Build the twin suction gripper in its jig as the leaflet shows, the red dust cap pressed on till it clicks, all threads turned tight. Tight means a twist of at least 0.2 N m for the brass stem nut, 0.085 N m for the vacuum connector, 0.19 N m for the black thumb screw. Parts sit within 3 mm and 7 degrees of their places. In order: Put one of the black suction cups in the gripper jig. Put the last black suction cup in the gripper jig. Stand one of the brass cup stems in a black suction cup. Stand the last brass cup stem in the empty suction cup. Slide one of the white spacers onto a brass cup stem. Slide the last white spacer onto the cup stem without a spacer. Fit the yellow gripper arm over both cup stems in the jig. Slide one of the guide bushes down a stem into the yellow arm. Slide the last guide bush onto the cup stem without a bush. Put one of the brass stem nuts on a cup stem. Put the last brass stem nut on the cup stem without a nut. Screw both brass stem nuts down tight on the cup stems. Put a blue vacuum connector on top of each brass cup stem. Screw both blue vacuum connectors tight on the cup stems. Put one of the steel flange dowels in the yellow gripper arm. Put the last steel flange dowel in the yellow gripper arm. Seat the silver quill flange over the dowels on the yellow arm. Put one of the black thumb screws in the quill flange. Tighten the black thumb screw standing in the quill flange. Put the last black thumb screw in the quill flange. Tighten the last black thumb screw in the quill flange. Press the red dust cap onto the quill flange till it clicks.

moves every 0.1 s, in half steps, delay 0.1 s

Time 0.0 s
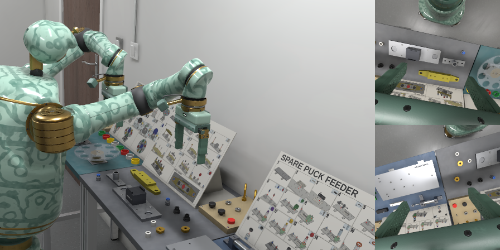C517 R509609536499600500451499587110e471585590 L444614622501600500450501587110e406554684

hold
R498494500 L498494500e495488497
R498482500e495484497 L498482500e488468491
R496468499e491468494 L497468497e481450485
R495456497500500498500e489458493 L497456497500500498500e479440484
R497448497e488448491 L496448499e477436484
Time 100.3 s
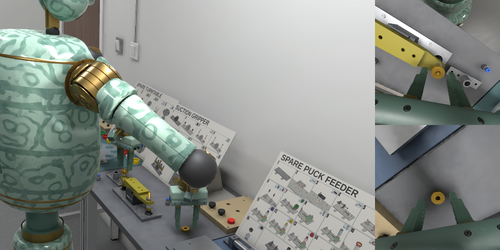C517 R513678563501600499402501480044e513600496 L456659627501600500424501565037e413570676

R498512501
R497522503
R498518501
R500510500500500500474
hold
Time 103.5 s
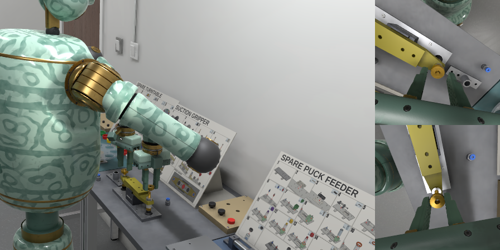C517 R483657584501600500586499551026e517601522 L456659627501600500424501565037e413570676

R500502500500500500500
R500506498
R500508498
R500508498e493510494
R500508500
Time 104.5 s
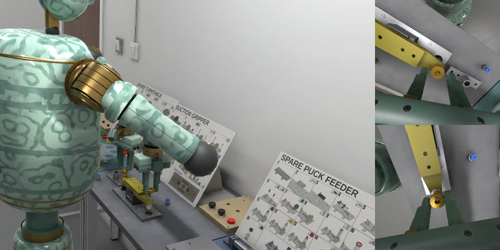C517 R483660584501600500586499551026e516603521 L456659627501600500424501565037e413570676

hold
R498498500
R499492498
R498486500
R500484500
R500490500500498500500
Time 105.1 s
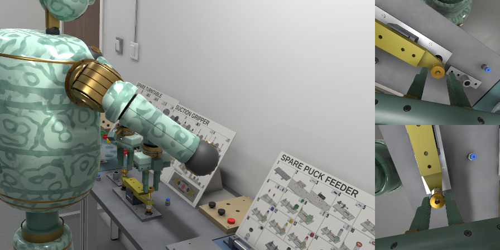C517 R483658584501600500586499551026e517602521 L456659627501600500424501565037e413570676

hold
hold
R500502498
R500506498
R500508498
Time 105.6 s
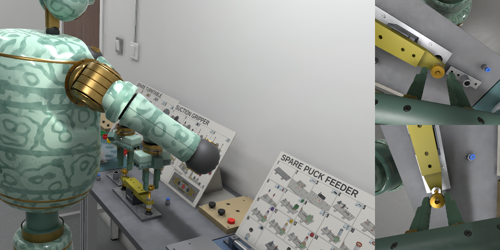C517 R483658584501600500586499552026e517602521 L456659627501600500424501565037e413570676

R499508498
R498508500
R500510500
hold
hold
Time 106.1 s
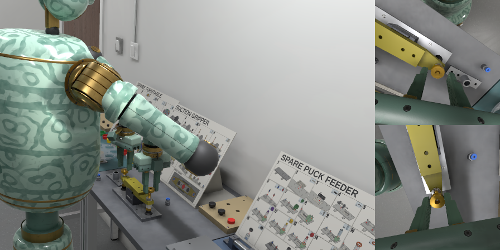C517 R483660584501600500586499552026e516603520 L455659627501600500424501565037e413570676

hold
hold
R498504500
R498500500
R499494498
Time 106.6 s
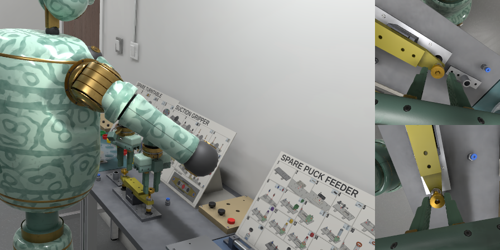C517 R483660584501600500586499552026e516603520 L456659627501600500424501565037e413570676

R500488498
R500484500
R500488500
R498494500
hold
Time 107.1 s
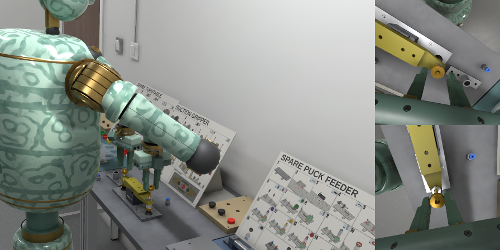C517 R483657584501600500586499552026e517602521 L456659627501600500424501565037e413570676

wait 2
R500500502
R497502505
R497502503
R500504500
R500506500
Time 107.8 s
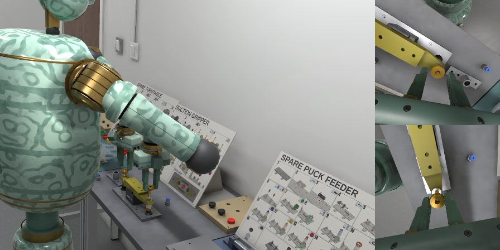C517 R483658584501600500586499552026e517602522 L456659627501600500424501565037e413570676

R498508500
R498510500
R500510500
R500506500
hold
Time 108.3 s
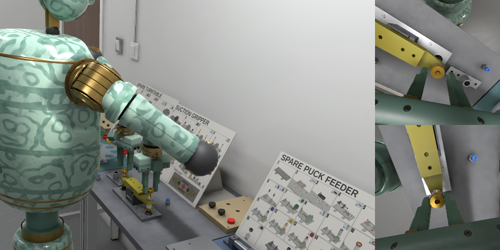C517 R483660584501600500586499552026e516603521 L456659627501600500424501565037e413570676

hold
R500508498 L500514500
R500516498 L498526500
R500512498 L498522500
L500510500500502500463
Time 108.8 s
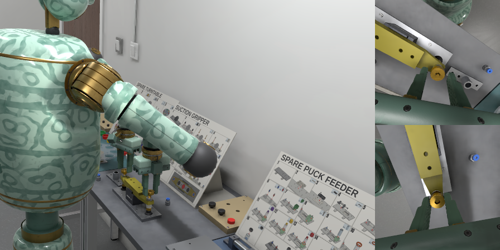C517 R483662584501600500586499552026e515604521 L456662628501600500424501565037e413572675

L500502500
hold
hold
hold
hold
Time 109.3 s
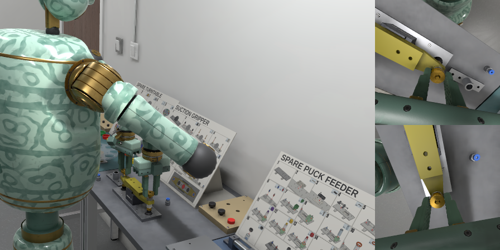C517 R483663584501600500586499552026e515605520 L456663628501600500425501566026e413573675

R500500500500508500500 L500500500500508500500
R500500500500550500500 L500502500500548500500
R500502502500594500500 L500504500500592500500
R500502500500614500500e494510499 L498504500500614500500
R500504500500618498500 L498506500500618500500e502502499
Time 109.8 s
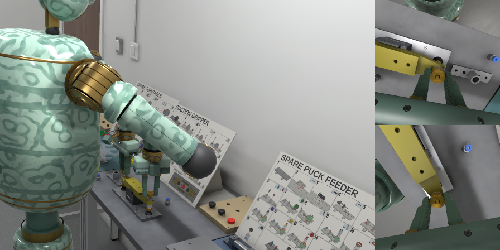C517 R483663584500600500600500508026e514605520 L456663628501600500461500592026e413574675

R500504500500620498500 L500506500500620500500
R502504500500618500500 L500506500500620500500
R502504499500618500500 L498506500500620500500
R502504499498618500500 L498506500500620500500
R500504498498618500500 L498506500502620500500
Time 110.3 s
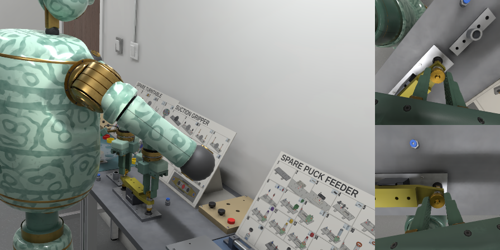C517 R483663584501600501560500420026e514606520 L456663627501600500557500582026e413574675

R500504500500620500500e494508499 L500506500502620500500
R500504500500620500500 L500506500500620500500
R502504499500618500500 L500506502500620500500
R502504499500618500500 L498506501500618500500
R502504500500618500500 L498506501500618500500
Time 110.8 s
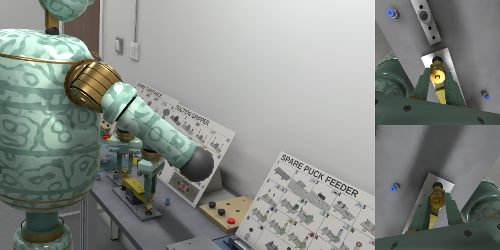C517 R483663584501600500446501416026e513607520 L456663627501600500597499475026e412575675

R500504500500620500500e495508497 L500506500500620500500
R500504500500620500500 L500506500500620500500
R502504500500618500500 L500506500500620500500
R502504499500618502500 L500506500500620500500e502500499
R502504499500618500500 L500506500500620500500
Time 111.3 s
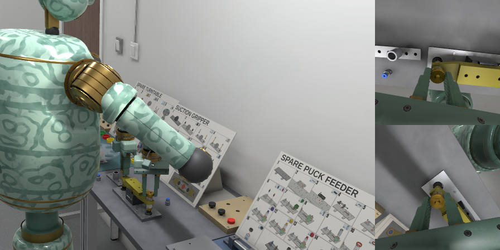C517 R483663584501600500401501511026e513608519 L456663627501600500521500402026e412575675

R500504498500620500500 L500506500500620500500
R500504498500618500500e493508496 L498506500500618500500
R500504498500610500500 L498506500500612500500
R500504500500570500500 L500506500500570500500
R500504500498526500500 L500506500500526500500
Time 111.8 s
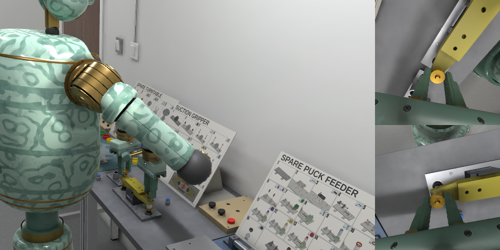C517 R483664584501600501454500589026e512609519 L456663627501600500430501428026e412576675

hold
hold
R500504498500498500510 L498506501500500500510
R500504498500498500508 L498506501500498500509
L500502500
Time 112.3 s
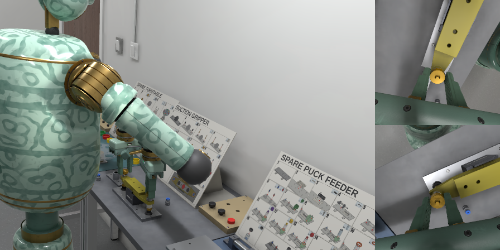C517 R483664584501600500464500593028e512609519 L455664627501600500422501437036e412576676

L500498498500500500500
R498498500500492500500 L500498498500492500500
R500498500500450500500 L500498500500452500500
R500498502500406500500 L500496500500406500500
R498498501500386500500 L498496500500386500500
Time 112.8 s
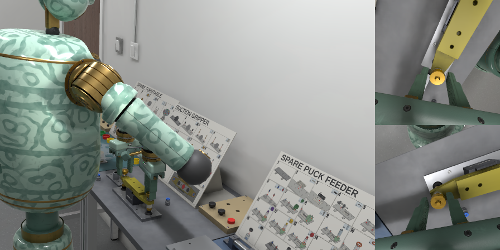C517 R483664584501600500442501581034e512608519 L456664628501600500441501420035e412576675

R496496499500382500500e500502502 L498496500500382500500
R496498499500382500500 L500498500500382500500
R498500500500382500500 L500498500500382500500
R500500500500382500500 L500500500500382500500
R500500500500382500500 L498500500500382500500
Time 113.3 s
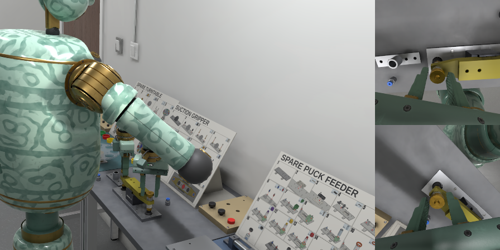C517 R482664584501600500400501496034e513608520 L456663628501600500535499406035e412575676

R498498500500380498500 L498500500500380500500
R500498500500380498500e498500500 L500500500500380500500
R500500500500382500500 L500500500500382500500
R498500500500382500500 L499500498500382500500
R500500500500382500500 L498500500500382500500
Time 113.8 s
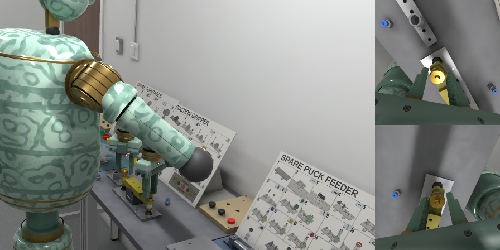C517 R482664584501600500460500408034e513607520 L456663628501600500600499491035e412574675

R500500498500382500500 L500498500500382500500
R500500498500382500500e500502498 L500498500500382500500
R500498500500382500500 L498500500500382500500
R498498500500382500500 L498500500500382500500
R498500500502382500500 L500498500498382500500
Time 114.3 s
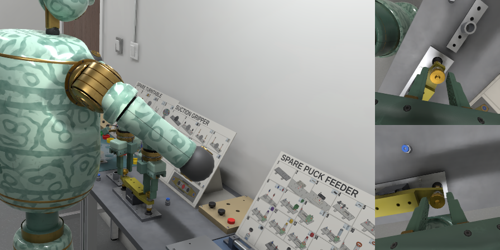C517 R482664584501600500564499423034e514607520 L455664628501600500553499585035e413574675

R500500500502382500500 L500498498498382500500
R500500500500382500500 L500500498500382500500
R500500500500382500500e500500500 L500500500500380500500
R500500500500390500466 L500500500500390500466
R499498498500430500500 L498498500500432500500
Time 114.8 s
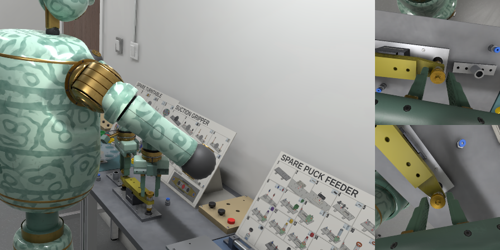C517 R482664584501600500597499523034e514606521 L456664627501600500448500585035e414573675

R499498498500474500500 L498498500500474500500
hold
R500500500500510500500 L500500500500508500500
R500500500500550500500 L500500500500550500500
R500502500500594500500 L500502500500596500500
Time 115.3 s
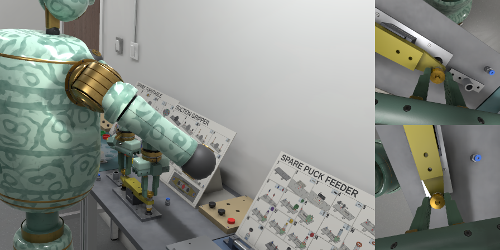C517 R482664584501600500589500545026e514605521 L456663628501600500428501570026e414573675

R500504500500614500500e493508496 L498504500500616500500
R498504500500618500500 L498506500500618500500
R498506500500620500500 L500506500500618500500
R500506500500620500500 L500504500500618500500
R500504500500618500500 L498504500502618500500
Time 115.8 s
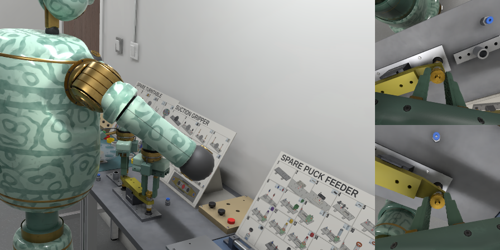C517 R482664584501600500589499453026e514606520 L456664627502600500516500599026e413574675

R498504500500618500500 L498504500502620500500e505500497
R498506500500618500500 L500504500500620500500
R498506500500620502500e493512496 L500504500500620502500
R498504500500620502500 L500504500500618500500
R500504500500618502500 L500504500500618500500
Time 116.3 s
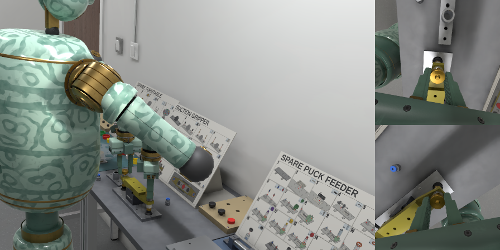C517 R482664584501600500498500400026e513607520 L456664627501600500596499529026e413574675

R500504500500620500500 L500504502500620500500
R500504500500620500500 L500504500500620498500
R500504500500618500500e493510496 L500504500500620498500
R500504500500618502500 L500504500500620500500
R498504500500620502500 L500504500500618500500
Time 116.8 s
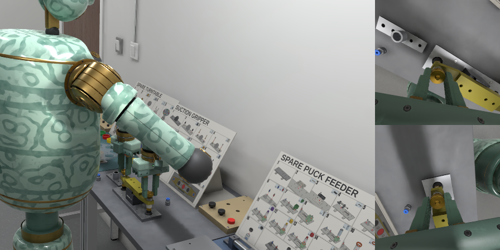C517 R482664584501600500410501457026e512609519 L456664627501600500569499427026e413575675

R498504500500620502500 L500504500500618500500e502500499
R498504500500620500500 L498504500500620500500
R498504500500618500500 L498504500500620500500
R498504500500618502500 L500504500500618500500
R500504500500612502500e493508496 L500504500500610500500
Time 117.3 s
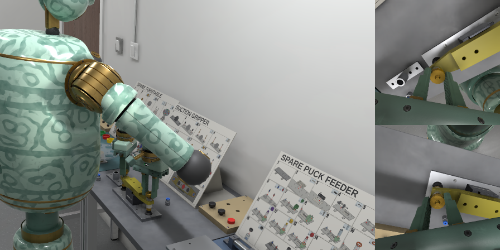C517 R482664584502600500421501562026e512609519 L456664627501600500466501406026e413575675

R500504500500570502500 L500504500500570500500
R498504500500526500500 L500504500500526500500
hold
hold
R500504500500498500510 L498504501500500500510
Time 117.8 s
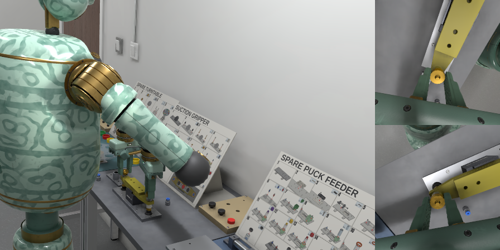C517 R482664584501600500465501594026e511610519 L456664627501600500423501437026e413575675

R500504500500498500509 L498504501500500500509
L500504500
hold
R498498500500492500500 L500498498500490500500
R498498500500450500500 L498498500500450500500
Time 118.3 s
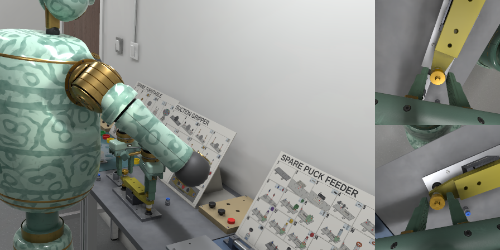C517 R482665584501600500464501593035e511610519 L456665628501600500423501437035e412576675

R500496500500406500500 L500496500500406498500
R500496498500386500500 L500496500500386498500
R500496498500382500500 L500496500500382500500
R500498500500382500500e500500500 L498498500498382500500
R500498500500382500500 L498498500500382500500
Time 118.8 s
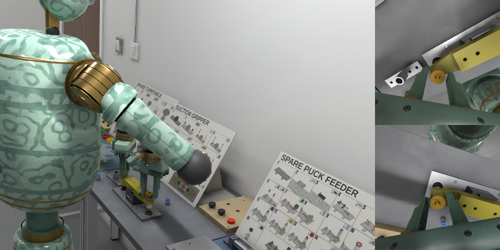C517 R482664584501600500408501539035e512609519 L456664627501600500492500400035e413575675

R498500500500382500500 L498500500500382500500
R500500500500382500500 L500500500500382500500
R500500500500380500500e500500500 L500500500500382500500
R498500500500382500500 L500500500500382500500
R498500500500382498500 L498500500500380500500
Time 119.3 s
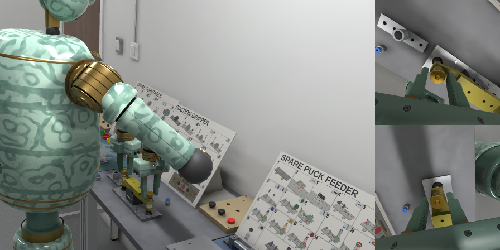C517 R482664584501600500424500435035e512608519 L456664628501600500585499448035e413574675

R500498500500382498500 L498498500500382500500
R500498500500382500500 L500498500500382500500
R500500500500382500500e500500498 L500500498500382500500
R500500498500382500500 L500500498500382500500
R500500498500382500500 L500500500500382500500
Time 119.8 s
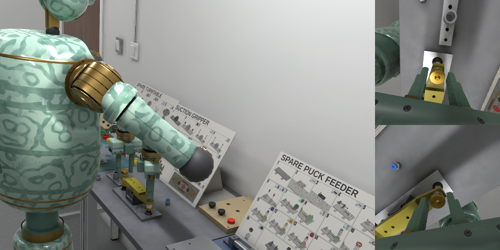C517 R482664584501600500525500403035e513607520 L455664628501600500584499554035e413574675

R500498500500382500500 L498498500500382500500
R498500500500382500500e500502500 L498498500500382500500
R498500500500382500500 L500500500500382500500
R500500500500380500500 L500500500498382500500
R500498500500382500500 L500498500500382498500
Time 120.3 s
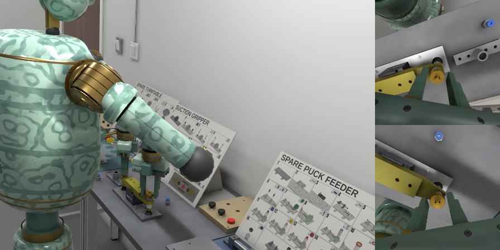C517 R482664584501600499598499479035e513607520 L455664628501600500489500599035e414573675

R500498500502390500466 L498500500500390500466
R500498500502430500500 L499500498500430500500
R500500500500476500500 L498500500500474500500
L500500500
R499500498500508500500 L500500500500510500500
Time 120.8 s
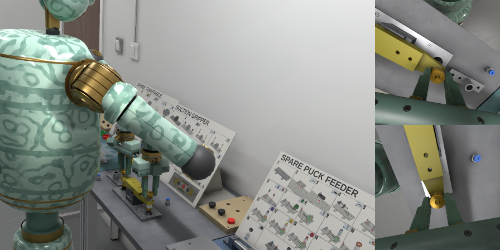C517 R482664584501600500586499552025e514606521 L455664627501600500424501565026e414573675

R499502498500550500500e495508497 L500502500500550500500
R500504500500594500500 L498502500500594500500
R500504500500616500500 L498504500500616500500
R500506500500620500500 L500506500500620500500e503502497
R500506500500618500500 L500506500500618500500
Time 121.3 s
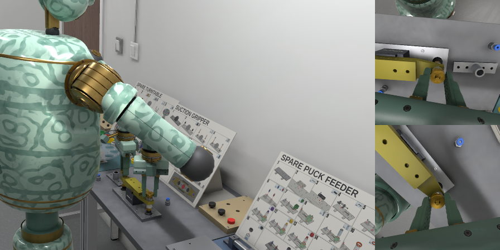C517 R482664584501600500599499485025e514607520 L455664627501600500483500599026e414573675

R500506500500620500500 L500506500500620500500
R500506500500620502500e493512496 L500506500502620500500
R498506500500618502500 L500506500502618500500
R498506500500620500500 L500506500500620500500
R498506500500620500500 L498504501500620500500
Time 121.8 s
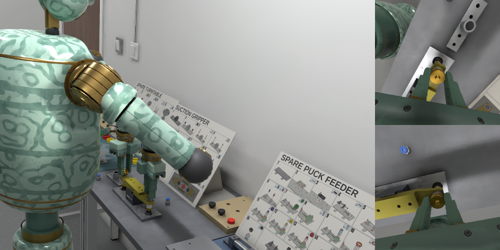C517 R482664584501600500532500405025e513608520 L456664627501600500580499560026e413574675

R500506500500622502500 L498504501500620500500
R500506500500620502500e493510496 L500504502502620500500
R500506500500620500500 L500504500502620500500
R498506500500620500500 L500504500502620500500
R498506500500620500500 L500504500500620500500
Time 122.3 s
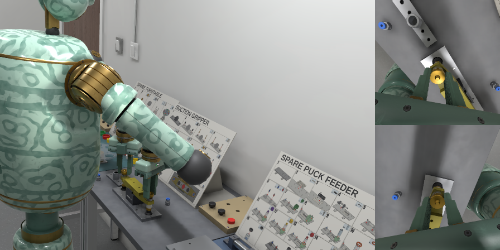C517 R482664584501600500429501430025e512609519 L455664627501600500589499454026e413574675

R500506500500620502500 L500504500500620500500
R500506500500620502500e491508496 L500504500500620500500
R500506500500620500500 L500504500500620500500
R498506500500620500500 L500504500500620500500
R500506500500620500500 L500504502500620500500
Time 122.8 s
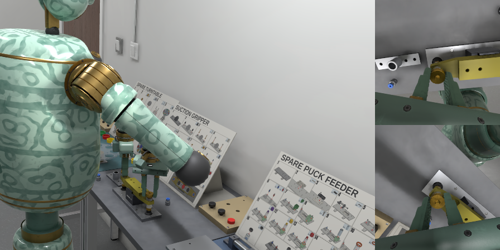C517 R482664584501600500402501522025e511610519 L455664627501600500510500400026e413575675

R500506500500618502500 L500504502500618500500
R500506500500612502500e493510496 L500504500500612500500
R498506500500572500500 L500504500500570500500
L500504500500526500500
hold
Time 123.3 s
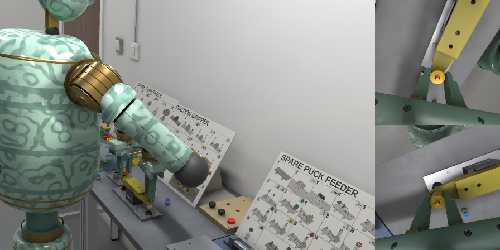C517 R482664584501600500463501593025e510611519 L455664627501600500423501436026e412575675

hold
R500506500500502500510 L500504500500502500510
R500506500500502500509 L500504502500502500509
L500504502500500500500
hold
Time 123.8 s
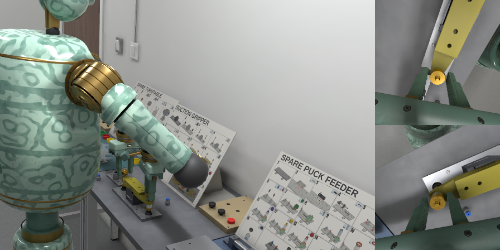C517 R482665584501600499464501593034e510611519 L456665628501600500422501437035e412576675

R498498500502472500500 L499498498500474500500
R498496500500426500500 L500496498500426500500e504490499
R500496498500394500500 L500496500500392500500
R500496500500382500500 L500496502500382500500
R500496500500380500500 L498496500500382500500
